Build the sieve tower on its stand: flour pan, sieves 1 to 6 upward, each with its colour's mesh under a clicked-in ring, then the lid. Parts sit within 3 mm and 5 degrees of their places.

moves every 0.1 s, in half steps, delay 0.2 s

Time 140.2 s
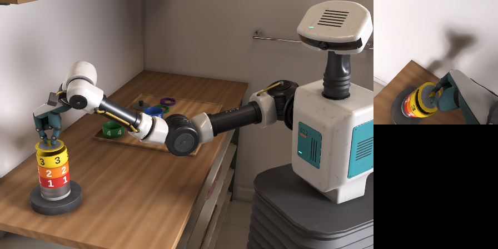C525 R412634506498600501406498533000t516536624i517557625m507545563r490543556l478541551e504628507

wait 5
R504498498
R506508501502500498500
R508520501502500496500
R508520501
R504512500
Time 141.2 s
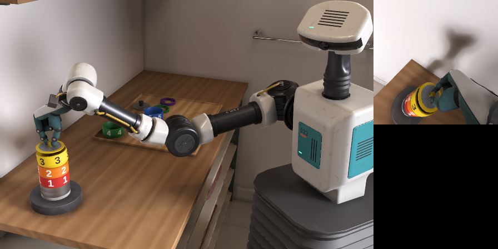C525 R412637506499600502406499533000t516536624i517557625m507545563r490543556l478541551e504629507

R504514500
R504520498t503514495
R502522498
R502520498
R502516498
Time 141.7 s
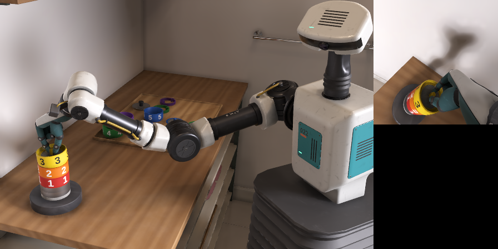C525 R412643506500600502406499533000t517536624i517557626m507545563r490543556l478541551e505633508

R502508496
R504504497
R504502498
hold
hold
